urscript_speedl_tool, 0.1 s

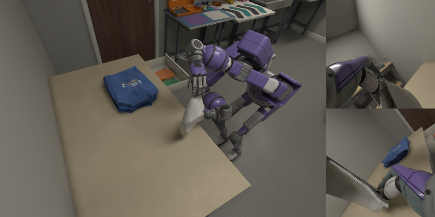R 156 799 652, -70 18 -69, -70 0 71, 0, tips 10 40 125, 20 49 125, 4 53 126, -13 47 122. L 150 546 609, 4 82 -57, -5 57 82, 1, tips 16 -40 123, 20 -57 126, 4 -55 124, -13 -50 122. Base. Camera 1697, 1 73 69, 100 -2 0

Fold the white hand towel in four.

speedl(in_tool([0.000, 0.000, 0.000, 0.00, 0.00, 0.00]), a=5) # right
rq_move(253) # right
set_thumb([0.000, 0.000, 0.000]) # right
set_index([0.000, 0.000, 0.000]) # right
set_middle([0.000, 0.000, 0.000]) # right
set_ring([0.000, 0.000, 0.000]) # right
speedl(in_tool([0.000, 0.000, 0.000, 0.00, 0.00, 0.00]), a=5) # left
rq_move(255) # left
set_thumb([0.000, 0.000, 0.000]) # left
set_index([0.000, 0.000, 0.000]) # left
set_middle([0.000, 0.000, 0.000]) # left
set_ring([0.000, 0.000, 0.000]) # left
set_base([0.000, 0.000, 0.00])
